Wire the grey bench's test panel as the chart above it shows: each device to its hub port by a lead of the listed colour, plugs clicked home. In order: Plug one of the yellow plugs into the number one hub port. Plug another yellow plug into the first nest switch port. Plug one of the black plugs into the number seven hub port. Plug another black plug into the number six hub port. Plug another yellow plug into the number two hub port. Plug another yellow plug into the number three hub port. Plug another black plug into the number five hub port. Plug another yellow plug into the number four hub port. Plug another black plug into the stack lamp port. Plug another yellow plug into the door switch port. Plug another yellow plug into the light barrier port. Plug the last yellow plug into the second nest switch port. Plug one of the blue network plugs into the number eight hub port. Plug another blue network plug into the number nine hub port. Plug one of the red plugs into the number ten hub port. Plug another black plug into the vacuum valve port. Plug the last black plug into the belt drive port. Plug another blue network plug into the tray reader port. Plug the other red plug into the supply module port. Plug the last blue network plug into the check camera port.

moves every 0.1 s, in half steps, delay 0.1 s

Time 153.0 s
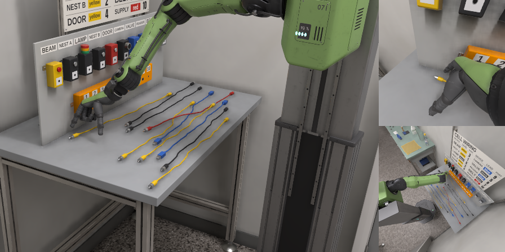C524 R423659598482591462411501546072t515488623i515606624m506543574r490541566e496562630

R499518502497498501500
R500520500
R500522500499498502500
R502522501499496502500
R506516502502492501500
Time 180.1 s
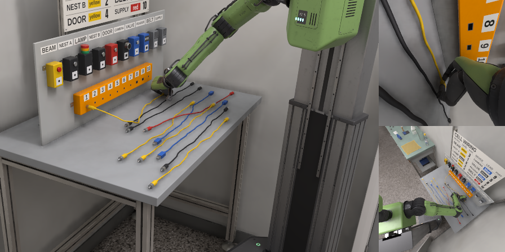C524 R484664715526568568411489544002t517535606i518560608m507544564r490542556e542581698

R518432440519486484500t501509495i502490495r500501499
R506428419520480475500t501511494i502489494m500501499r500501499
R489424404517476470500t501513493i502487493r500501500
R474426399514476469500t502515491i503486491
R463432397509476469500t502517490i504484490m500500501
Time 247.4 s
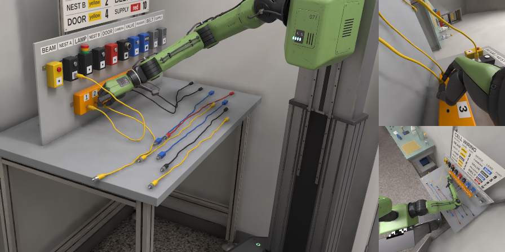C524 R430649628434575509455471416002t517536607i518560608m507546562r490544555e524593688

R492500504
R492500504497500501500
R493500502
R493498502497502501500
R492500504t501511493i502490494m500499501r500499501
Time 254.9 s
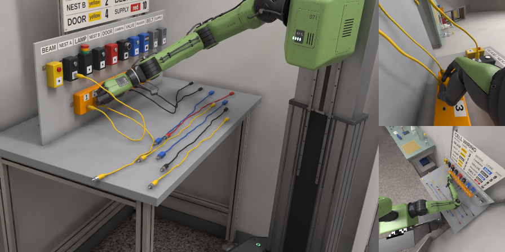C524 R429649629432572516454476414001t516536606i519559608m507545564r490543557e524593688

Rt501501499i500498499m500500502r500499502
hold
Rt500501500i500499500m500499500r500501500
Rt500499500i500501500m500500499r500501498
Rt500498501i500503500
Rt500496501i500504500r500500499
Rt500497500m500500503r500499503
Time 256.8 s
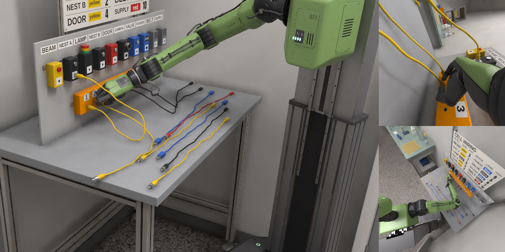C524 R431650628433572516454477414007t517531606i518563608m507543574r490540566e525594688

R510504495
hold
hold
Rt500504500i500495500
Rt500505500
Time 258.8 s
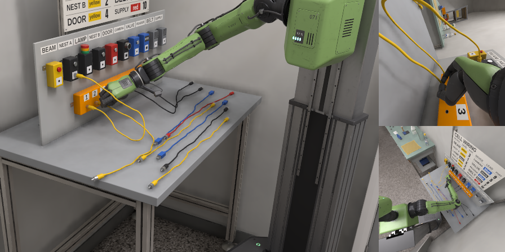C524 R433649627433572517455478414000t518537606i519552607m507543567r490540559e525594688

R486500508t502516491i503486490m500500497r500501497
R483502511499502502500t502517490i503484489m500500497
R483502511t502518489i504483488m500501498r500501498
R482502515m500501498r500501499
R481502516500500500500t502518490m500501499r500501499
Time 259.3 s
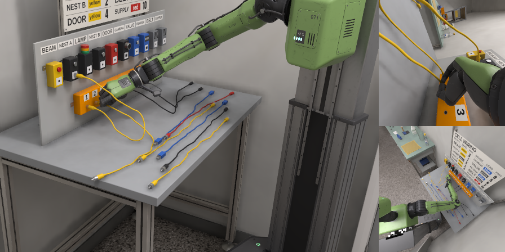C524 R431649627432572516455476414000t518538604i520551606m507544563r490542556e525595687

R480504518
hold
R483504517
R489504513
R494504511i503485491r500501500
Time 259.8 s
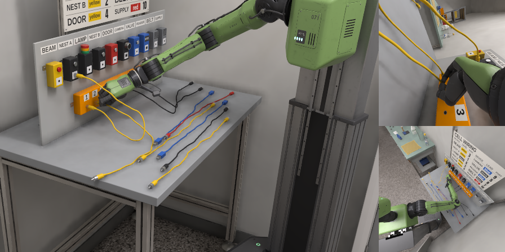C524 R431649627432572516455476414000t519538604i520551606m507544563r490542556e525595687

R494504511t501512495i502491495m500500502r500500502
R494504511t500502500i500502500m500500504r500499505
Rt499494503i498511501m499500507r500496507
R493502508t499492504i498512502m500499505r500498507
Rt499491504i498511502m500500503r500499505
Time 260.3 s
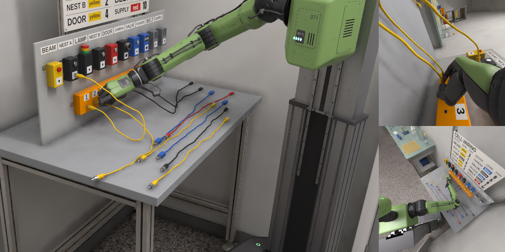C524 R431649628432572516454477414003t519534606i518560607m506544569r490539563e525595687

Rt498494501i499505501m500500502
Ri500501500m500500505
Rt499500499i500498500
Rt500502500m500500502
Rt500502500m500500501
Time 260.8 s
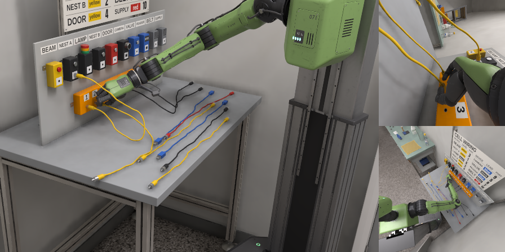C524 R431649628432572516454477414009t517530607i518563608m507544574r490540566e525594688

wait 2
R504502500
R507502498501500498500
R509502499503500499500
R507502498
hold
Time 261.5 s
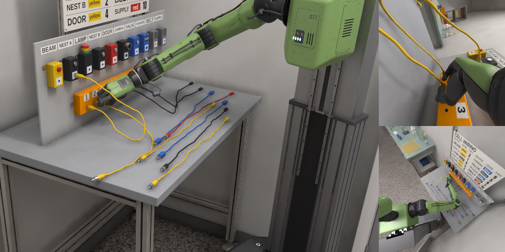C524 R432650628433572517454478414008t517531607i518563608m507543575r490540566e525594688

R503500499
hold
Rt500504500i500495500
hold
Ri501495500
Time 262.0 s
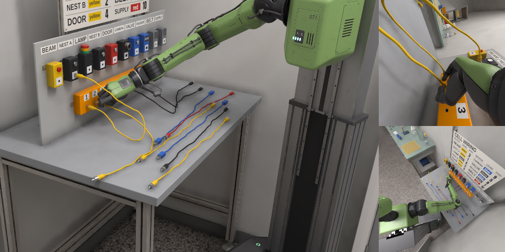C524 R432650628433572517454478414005t517532607i518561608m507543575r490540566e525594688

Rt500502500i501495500
Rt500502500i501495500
Rt500502500i500495500
Rt500503499i500495499
Rt500501498i500497498m500500499
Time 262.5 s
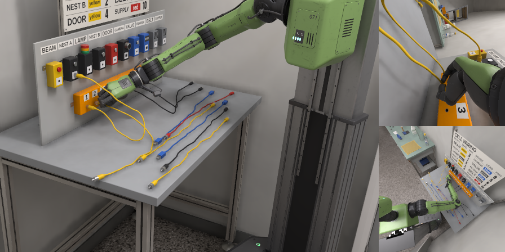C524 R432650628433572517454478414000t517536607i519554609m507543575r490540566e525594688

Rt501509495i502490494m500500497r500501498
Rt502515491i503485490r500500497
Rt503517490i504483488m500500497r500500497
R499496497t503517490m500500497r500500497
R496496499i504484488m500500497r500500497
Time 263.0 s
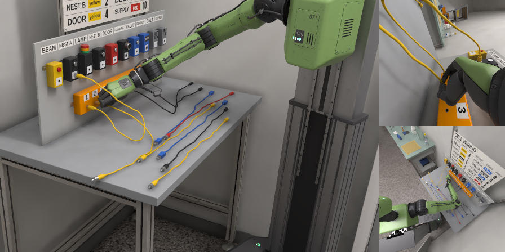C524 R432650628433572517454478414000t517537605i519552607m507544571r490540562e525594688

R494496500499500502500t503517490m500500497
R492498504t503518490i504483488m500500497r500501497
R490498505m500500497
R489500507m500500497r500501497
R488500508m500500497r500501498
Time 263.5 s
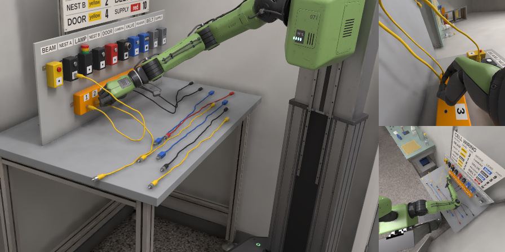C524 R431649627432572516455477414000t518538604i519551607m507544565r490541557e525595687

R486502510498500499500
R485502512
R484502513500502500500m500501499r500501499
R483502511500502500500
hold
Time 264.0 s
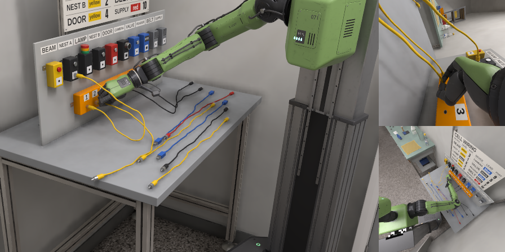C524 R430649627432571515455475414000t519539604i520548605m507545563r490543556e525595687

R491504512t501517491i503487491
R494504517503500499500i503486490
R493504519t501518490
R492504516
R491504512
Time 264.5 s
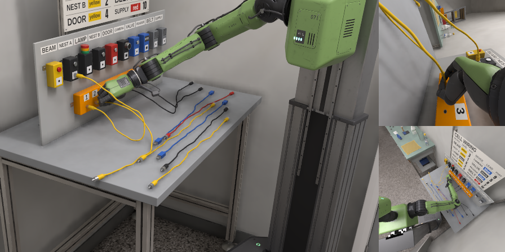C524 R430649628432571516455476414000t519539605i520548605m507545563r490543556e525595687

R492504510
R498504506
R500502504501500498500t501516491i503488491r500500501
R500502504t500506497i501498497m500499504r500499504
R500500504t499495501i499510501m500498506r500500507
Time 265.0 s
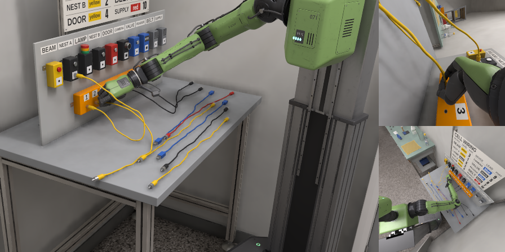C524 R431649628432572516455476414000t519540605i520550606m507544565r490542558e525595687

Rt499491501i498514502m499499510r500498508
Ri498512502r500498506
Rt499493501i498508501
Rt499497501i499502501
Rt499499500i499500500r500500501
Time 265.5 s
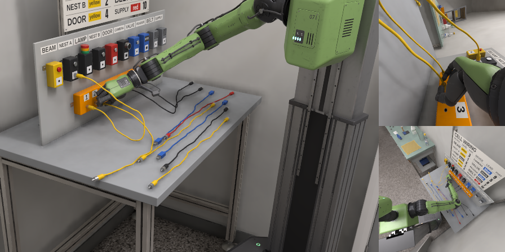C524 R431649628432572516455476414008t517530606i518563608m506543574r490540566e525594688

hold
Rt500501500
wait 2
R504498500
R507498498503500499500
R508496496
R508496496
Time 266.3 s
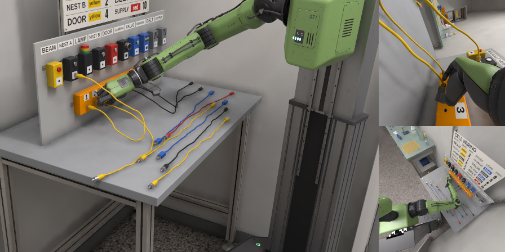C524 R432649628433572517454478414008t517531606i518563608m506543574r490540566e525594688

R505498498
hold
hold
Rt500504500i500495500
hold
Rt500504500i501495500
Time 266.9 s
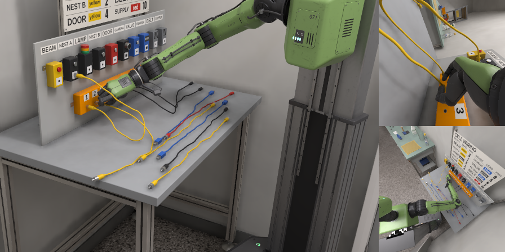C524 R432649628433572517454478414005t517533607i518561608m506543574r490540566e525593688

Ri501495500
Rt500502500i501495500
Rt500502500i500495500
Rt500502500i500495500
Rt500498499i500499499
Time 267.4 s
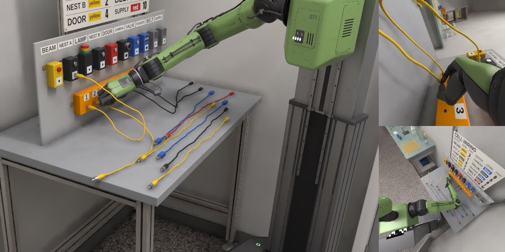C524 R432649628433572517454478414000t517536607i519555609m506543574r490540566e525593688

Rt501506496i502493495m500500499r500500498
Rt502514492i503487491m500500497r500500497
Rt503519489i504483488r500500497
Rt502516491i502486491m500500497r500500497
Rt502516490i503485490m500500497r500500497
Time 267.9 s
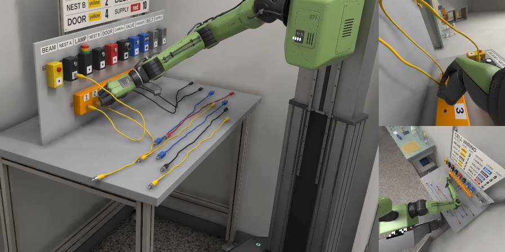C524 R432649627433572517454478414000t518540605i520550606m506543571r490540563e525593688

R498504499t502515491i503486491m500500497r500500497
Rt502512493i502489493m500500497r500500497
R495504502t501510495i501492495m500500497r500501497
R492502504t501509496i501493496m500500497
R492502504499500502500m500500497r500501498
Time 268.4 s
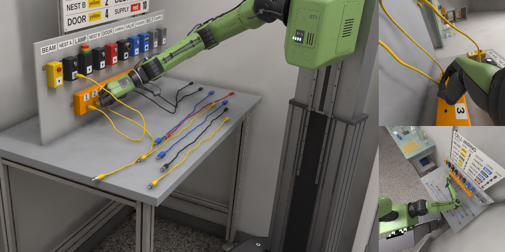C524 R431649628432572517455477414000t518540606i521549607m506543565r490541558e525594688

R492500504r500501498
R492500504t502510494i501491494m500501498
R492500504497502501500t502512493i501490493r500501499
R495500502t502515491i502488491m500502499r500501499
Rt503516490i503486490
